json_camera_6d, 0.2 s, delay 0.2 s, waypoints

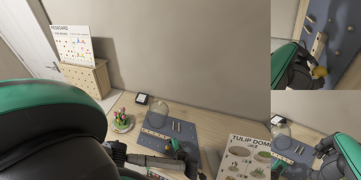R 400 113 238, -40 64 66, 30 -59 75, 30, tips 15 24 125, 21 69 126, 4 70 125, -12 70 122, -28 72 109. L 219 384 598, -43 51 75, -53 53 -67, 14, tips 15 -27 125, 15 -68 125, 7 -43 74, -10 -40 66, -21 -39 59. Base. Head 42 38. Camera 716, 0 -79 -62
{"right": {"position": [0.400, 0.113, 0.238], "rotation": [-0.868, -0.494, -0.046, 0.295, -0.588, 0.753], "gripper": 0.030, "thumb": [0.015, 0.024, 0.125], "index": [0.021, 0.069, 0.126], "middle": [0.004, 0.070, 0.125], "ring": [-0.012, 0.070, 0.122], "little": [-0.028, 0.072, 0.109]}, "left": {"position": [0.219, 0.384, 0.598], "rotation": [0.730, 0.682, -0.044, -0.530, 0.526, -0.665], "gripper": 0.014, "thumb": [0.015, -0.027, 0.125], "index": [0.015, -0.068, 0.125], "middle": [0.007, -0.043, 0.074], "ring": [-0.010, -0.040, 0.066], "little": [-0.021, -0.039, 0.059]}, "base": [0.000, 0.000, 0.000], "head": [0.733, 0.665]}

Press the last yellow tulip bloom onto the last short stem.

{"right": {"position": [0.400, 0.112, 0.237], "rotation": [-0.869, -0.493, -0.046, 0.294, -0.589, 0.753], "gripper": 0.030, "thumb": [0.015, 0.024, 0.125], "index": [0.021, 0.069, 0.126], "middle": [0.004, 0.069, 0.125], "ring": [-0.012, 0.070, 0.122], "little": [-0.028, 0.073, 0.109]}, "left": {"position": [0.219, 0.384, 0.598], "rotation": [0.737, 0.674, -0.041, -0.522, 0.530, -0.669], "gripper": 0.000, "thumb": [0.016, -0.035, 0.123], "index": [0.016, -0.059, 0.124], "middle": [0.007, -0.043, 0.072], "ring": [-0.010, -0.040, 0.064], "little": [-0.021, -0.039, 0.058]}, "base": [0.000, 0.000, 0.000], "head": [0.732, 0.665]}
